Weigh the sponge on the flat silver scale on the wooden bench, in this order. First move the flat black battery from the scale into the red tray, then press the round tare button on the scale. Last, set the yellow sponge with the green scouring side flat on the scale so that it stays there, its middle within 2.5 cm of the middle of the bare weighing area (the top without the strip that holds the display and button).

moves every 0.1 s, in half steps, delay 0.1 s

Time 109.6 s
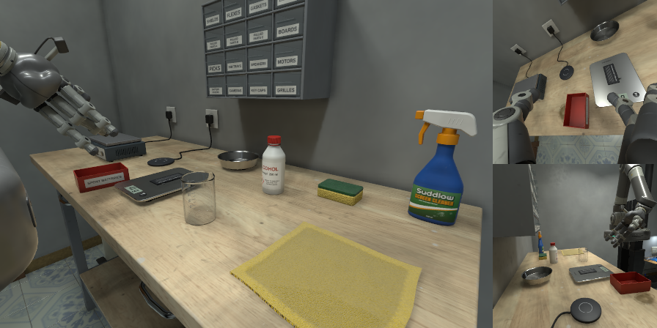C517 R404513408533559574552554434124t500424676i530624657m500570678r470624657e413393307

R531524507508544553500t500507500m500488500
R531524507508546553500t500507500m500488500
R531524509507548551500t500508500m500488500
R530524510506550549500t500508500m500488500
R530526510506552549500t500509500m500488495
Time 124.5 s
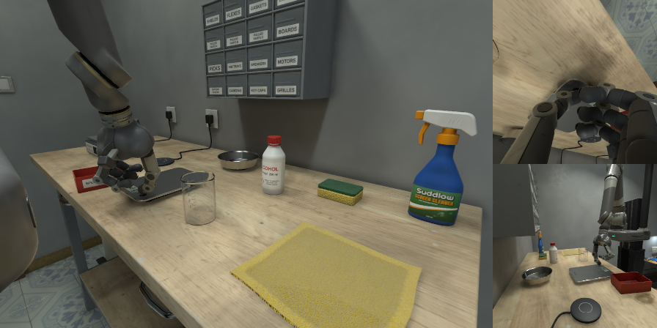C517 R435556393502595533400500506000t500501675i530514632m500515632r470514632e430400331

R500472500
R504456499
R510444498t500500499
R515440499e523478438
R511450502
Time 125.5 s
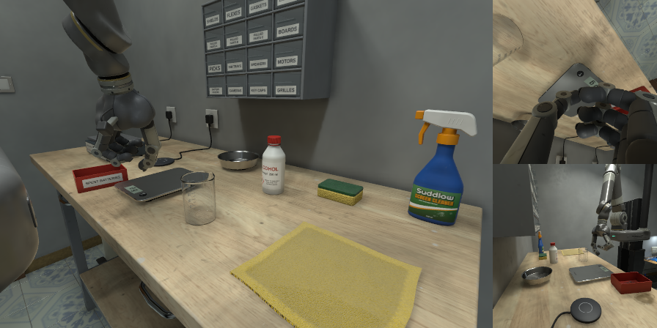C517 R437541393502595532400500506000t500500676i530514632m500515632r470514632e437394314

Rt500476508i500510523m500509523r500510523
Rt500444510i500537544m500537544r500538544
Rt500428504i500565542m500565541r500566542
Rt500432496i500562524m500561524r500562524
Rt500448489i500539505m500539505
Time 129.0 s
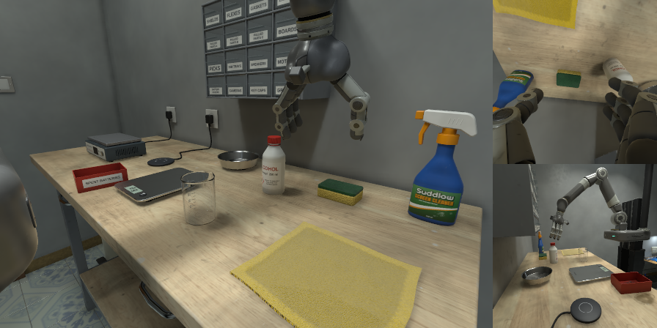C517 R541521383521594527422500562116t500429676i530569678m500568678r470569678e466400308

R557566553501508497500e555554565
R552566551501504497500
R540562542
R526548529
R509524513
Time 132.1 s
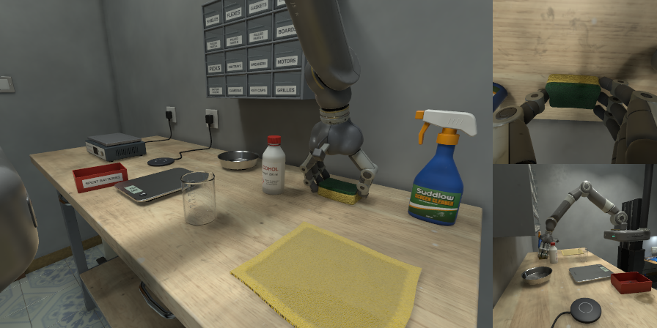C517 R557556397522595524427500568086t500441676i530551678m500551678r470549678e489425329

R500442500i500496500m500496500r500497500
R502432499t500505500m500496500r500497500
R502442499i500496500m500496500
R500470500
Rt500503500
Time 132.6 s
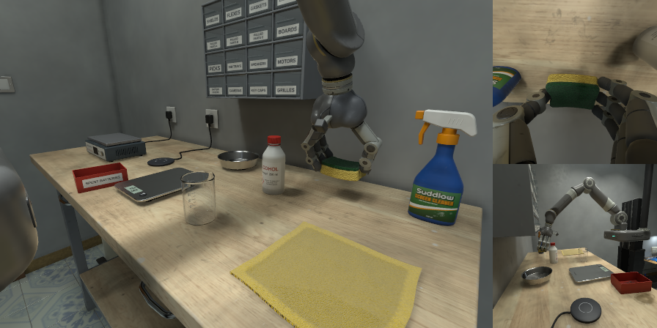C517 R557541397522595524427500568081t500444676i530548678m500548678r470546678e484418325

Rt500502500
hold
Rt500501500i500499500
R497494497
R491484493
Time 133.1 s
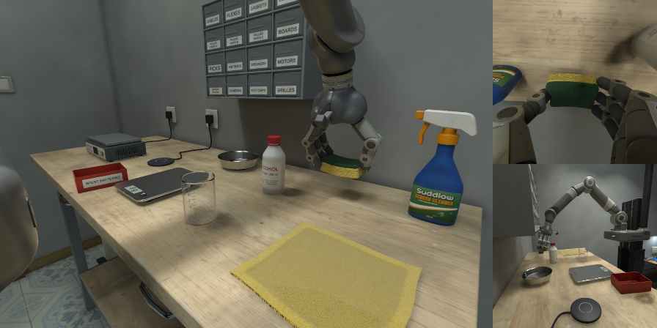C517 R557540397522595524427500568080t500444676i530547678m500548679r470545678e484417325

R475468486t500501500
R456452476501500497500
R443442468
R431436465
R426436464500500500500
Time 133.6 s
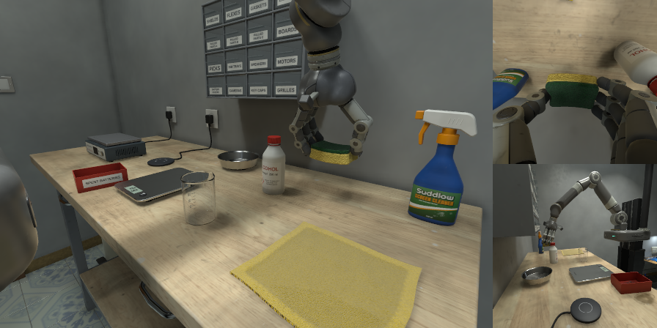C517 R546528391524594525427500568081t500443676i530547678m500547679r470545678e475408319

R422440464502500499500
R415444468
R410450477
R402460486500500500500
R399470494
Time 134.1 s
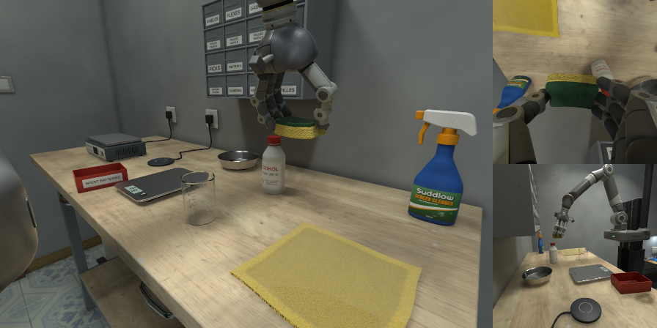C517 R523513383525593526427500568081t500443676i530547678m500547679r470545678e452395305

R396478502
R397486510501500502500
R395494517
R396500521
R399506526
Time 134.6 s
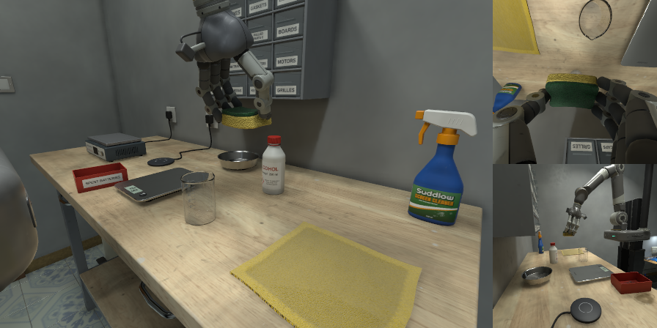C517 R497509384525593527427500568081t500443676i530547678m500547679r470545678e435390296

R401512532497500503500
R403518537t500501500
R407526542
R413536546499500503500
R421542552497500503500
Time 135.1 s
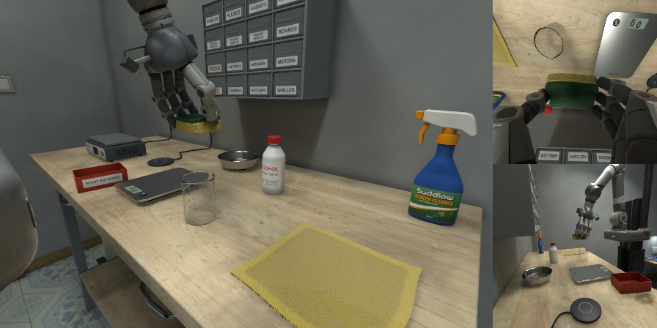C517 R470513394525593526427500568082t500443676i530547678m500547679r470545678e432390298

R429550560
R436558563499498503500
R443564565
R451568562499500503500
R458574557
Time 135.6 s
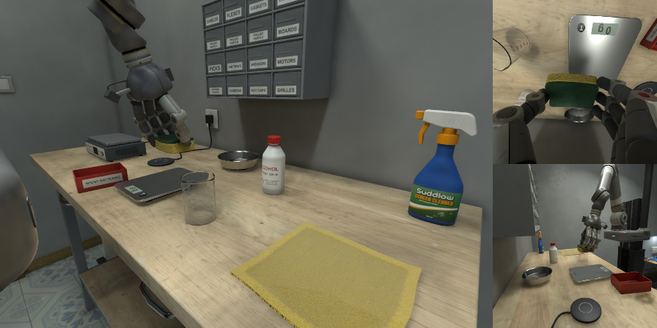C517 R449529411523595523427501568082t500442676i530547678m500547679r470545678e440396320

R464578552
R471574541
R481564524
R492550512
R498534505
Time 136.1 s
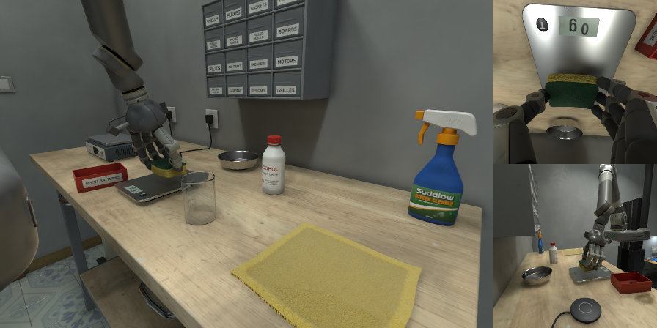C517 R441549422522595522427501568082t500442676i530547678m500547679r470545678e440408342

R499522503
R502508499501500502500
hold
R502500499
hold
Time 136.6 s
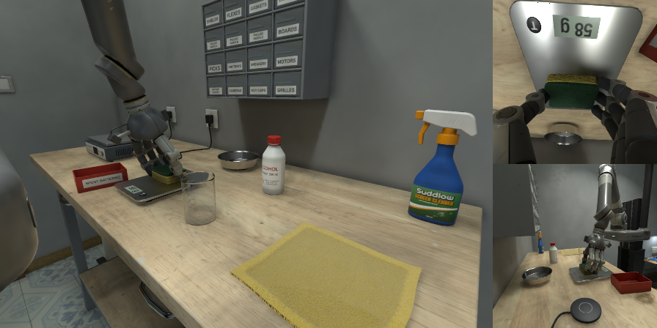C517 R441553423522595523427500568082t500442676i530547678m500547679r470545678e439411346

R500500500t500500501i500502501m500501501r500503501
Rt500487503i500517503m500516503r500517503
R500498500t500476503i500532502m500532502r500534502
R500496500t500471500i500535499m500535499r500537500
R500492500r500526498
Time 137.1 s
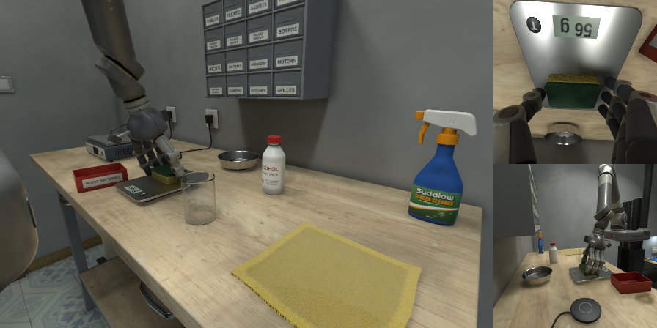C517 R441553423522595523427500568118t500427679i530569682m500569682r470568682e439411346

R502482499i500516497m500516497r500516497
R499468498t500492498i500508498
R497454497
R492440490
R484424480
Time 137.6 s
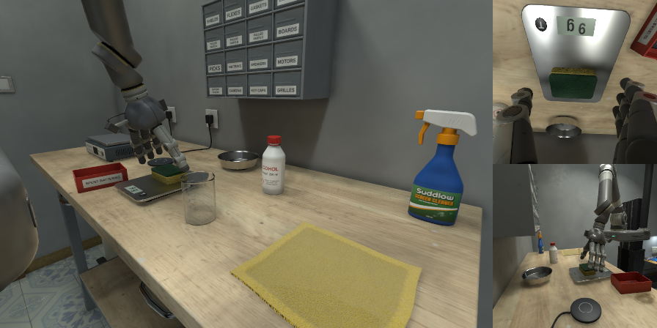C517 R441544423522595523427500568152t500408676i530590678m500591678r470590678e440407341

R471418468
R461422459
R459434456
R463446461
R474462471
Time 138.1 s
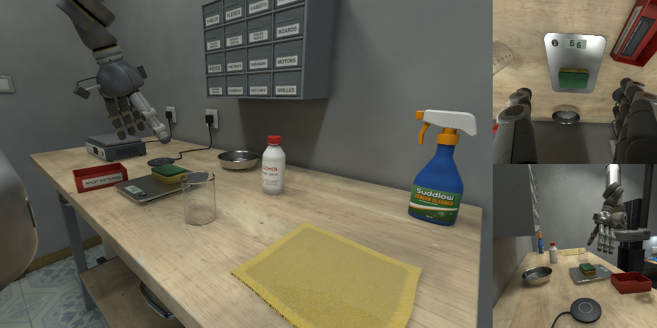C517 R432524413522595524427500568152t500407676i530591678m500591678r470590678e435397323

R489482487
hold
R501502502
hold
hold
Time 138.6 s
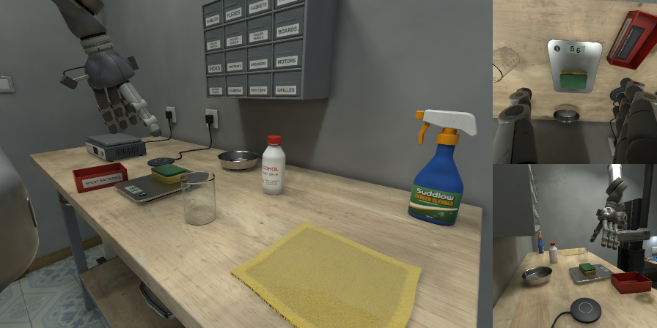C517 R429520410522595523427500568152t500407676i530591678m500591678r470590678e433395318

hold
hold
hold
hold
hold
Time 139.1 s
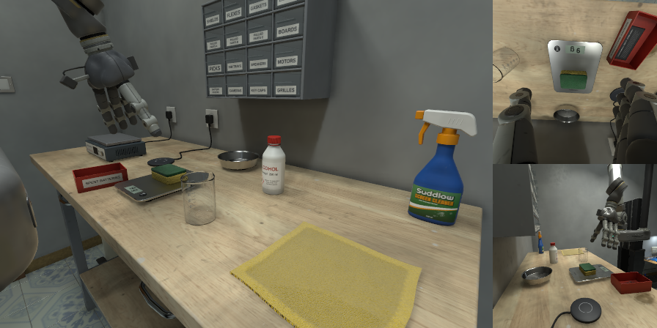C517 R429520410522595523427500568152t500407676i530591678m500591678r470590678e433395318

hold
hold
hold
hold
hold
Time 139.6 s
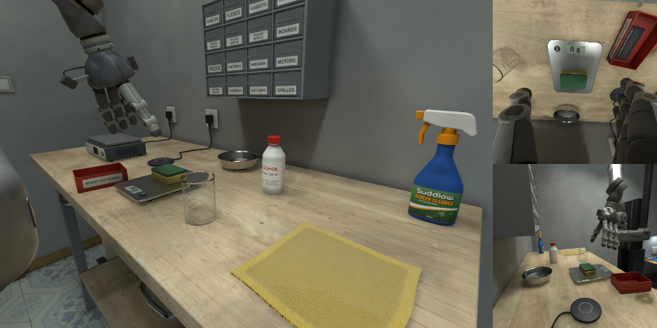C517 R429520410522595523427500568152t500407676i530591678m500591678r470590678e433395318

done
